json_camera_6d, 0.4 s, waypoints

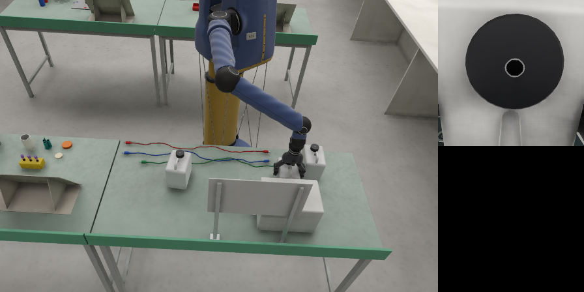R 384 154 1895, -5 69 72, 100 7 0, 110, tips 0 -67 177, 15 65 178, -15 66 178. Base. Camera 1577, 5 -69 -73
{"arm": {"position": [0.384, 0.154, 1.895], "rotation": [0.049, -0.723, 0.689, 0.998, 0.068, 0.001], "gripper": 0.110, "thumb": [0.000, -0.067, 0.177], "index": [0.015, 0.065, 0.178], "middle": [-0.015, 0.066, 0.178]}, "base": [0.000, 0.000, 0.000]}

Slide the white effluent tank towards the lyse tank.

{"arm": {"position": [0.401, 0.154, 1.896], "rotation": [0.048, -0.722, 0.690, 0.998, 0.067, 0.001], "gripper": 0.095, "thumb": [0.000, -0.043, 0.177], "index": [0.015, 0.047, 0.179], "middle": [-0.015, 0.048, 0.179]}, "base": [0.000, 0.000, 0.000]}
